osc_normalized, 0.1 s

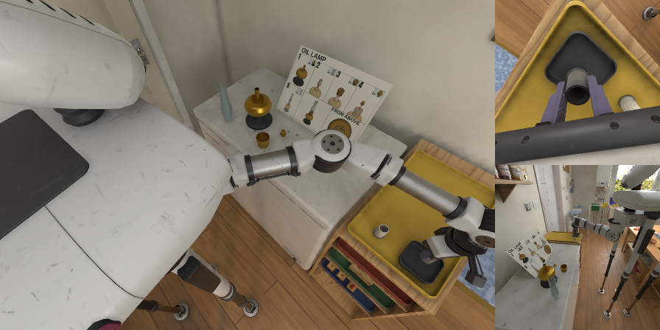R 552 -592 74, 0 0 -100, -68 73 0, 30. Base. Camera 131 -335 818, 40 42 -82, 62 -78 -9

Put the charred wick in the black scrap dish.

[-0.008, -0.001, -0.010, 0.000, 0.000, 0.000, 0.56, 0.000, 0.000, 0.000]
